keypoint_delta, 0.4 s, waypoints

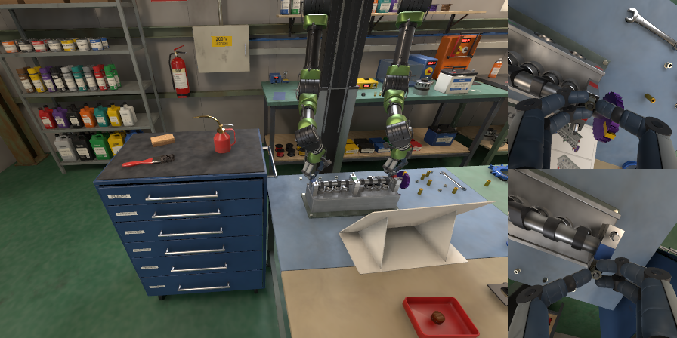R 262 649 902, 0 100 0, -85 0 -52, 4, tips 0 -9 129, 12 14 131, -12 10 131. L 633 649 920, -1 100 0, 91 1 42, 5, tips 0 12 129, 12 -13 131, -12 -6 131. Base. Camera 802, -1 56 83, 100 2 0

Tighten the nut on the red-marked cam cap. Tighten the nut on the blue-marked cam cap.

R501499496496500478503500522t500509494i500491496m500492496 L500499496495499479507499523t500490495i500509496m500504497 B500500500
